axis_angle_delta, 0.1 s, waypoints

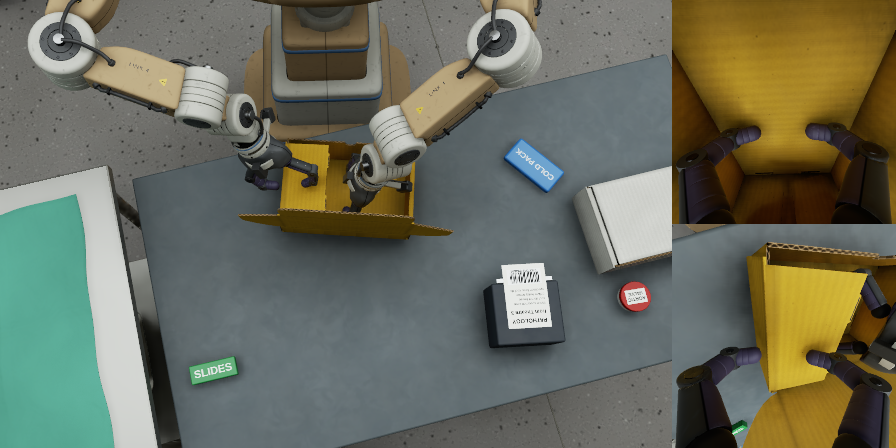R 421 -69 77, 24 36 -90, 8 92 39, 46, tips 0 -32 130, 0 31 130. L 420 31 3, -3 -26 -96, 100 -10 0, 46, tips 0 31 130, 0 -32 130. Base. Camera 789 1 1280, -24 1 -97, 3 100 0

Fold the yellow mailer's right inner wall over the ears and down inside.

right position: 0.5 0.0 -3.0; rotation: -0.98 -0.18 -0.11 10.1; gripper: 4.8; thumb: 0.0 0.0 0.1; index: 0.0 0.2 0.2
left position: -0.1 0.1 -0.9; rotation: -0.49 -0.31 -0.81 0.3; gripper: 5.1; thumb: 0.0 0.1 0.2; index: 0.0 -0.1 0.4
base: 0.0 0.0 0.0
